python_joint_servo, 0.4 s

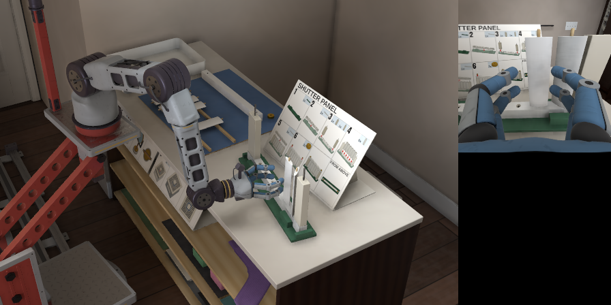R joints 84 66 101 115 83 -78, 533 -610 147, 94 -33 -2, -33 -94 0, 54, tips 19 -35 146, 18 35 147, -18 35 147, -18 -34 147. Torso joints 494. Base. Camera -585 -1760 1404, 51 63 -58, 78 -63 0
arm.servo_j([1.458, 1.155, 1.755, 2.009, 1.452, -1.364])
arm.gripper.move(0.054)
arm.move_thumb(0.019, -0.035, 0.146)
arm.move_index(0.018, 0.035, 0.147)
arm.move_middle(-0.018, 0.035, 0.147)
arm.move_ring(-0.018, -0.034, 0.147)
torso.move(0.494)
base.move(0.000, 0.000, 0.000)

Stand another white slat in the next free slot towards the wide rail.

arm.servo_j([1.414, 0.993, 2.042, 1.997, 1.326, -1.467])
arm.move_thumb(0.019, -0.034, 0.146)
arm.move_index(0.018, 0.036, 0.147)
